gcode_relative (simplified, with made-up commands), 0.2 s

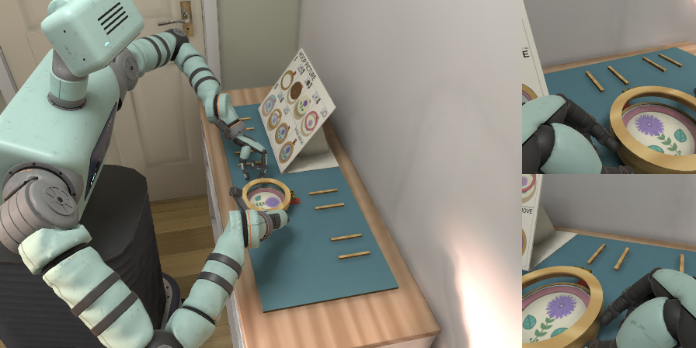R 506 18 50, -26 65 -71, 96 26 -10, 9, tips 13 24 105, 13 55 105, 5 37 63. L 467 161 49, -1 -70 -72, -99 -10 11, 10, tips 12 -24 104, 12 -56 106, 5 -37 62. Base. Camera 508 -733 884, -2 73 -68, 100 4 1

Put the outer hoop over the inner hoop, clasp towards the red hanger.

T1 G91 G1 X0.2 Y0.2 Z-5.3 A0.1 B-0.3 C0.0 S9.0
T2 G91 G1 X0.2 Y0.2 Z-5.6 A0.1 B-0.2 C0.1 S11.7
